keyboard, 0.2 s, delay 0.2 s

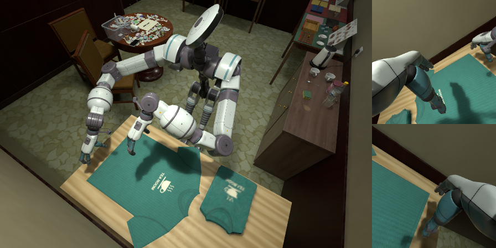R -535 1060 465, -1 100 -1, -52 -1 -85, 119, tips 21 -14 152, 30 130 154, 6 130 155. L -215 841 450, 0 100 0, 49 0 87, 119, tips 22 14 152, 30 -130 154, 6 -130 154. Base. Camera 2012, 4 83 56, 100 -5 0

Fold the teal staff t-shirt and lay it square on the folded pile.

R> d2 s2
